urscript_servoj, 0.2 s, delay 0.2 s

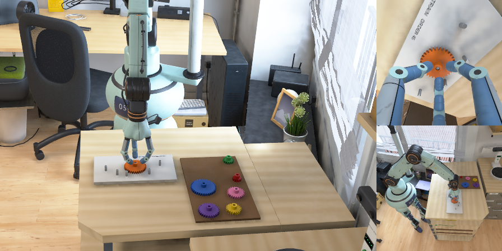R joints -22 40 94 -3 40 -9, 513 207 53, 4 1 -100, 84 54 4, 27, tips 0 -22 147, 19 11 147, -19 10 147. Torso joints 321. Base. Camera 1882 794 1042, -83 -25 -50, -32 94 6
servoj([-0.3833, 0.7003, 1.6336, -0.0489, 0.7041, -0.1520])
rq_move(206)
set_thumb([0.000, -0.022, 0.147])
set_index([0.019, 0.011, 0.147])
set_middle([-0.019, 0.010, 0.147])
set_torso([0.321])
set_base([0.000, 0.000, 0.0000])

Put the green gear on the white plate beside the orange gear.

servoj([-0.4878, 0.6285, 1.6595, -0.0535, 0.7513, -0.1942])
set_base([0.000, 0.000, 0.0001])
